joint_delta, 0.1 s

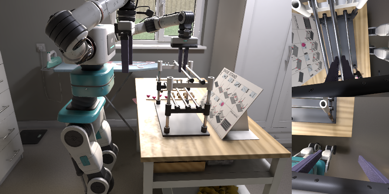R joints 140 70 -96 129 131 -110 66, 259 -279 366, 0 0 -100, 0 -100 0, 128. L joints 106 5 -90 64 104 -98 -24, 514 -2 286, 0 0 -100, -99 -10 0, 12. Torso joints 390. Base. Camera 358 -1094 553, -3 93 -36, 100 4 2

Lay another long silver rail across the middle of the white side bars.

R499499500499499500500500 L488506496513493510506488
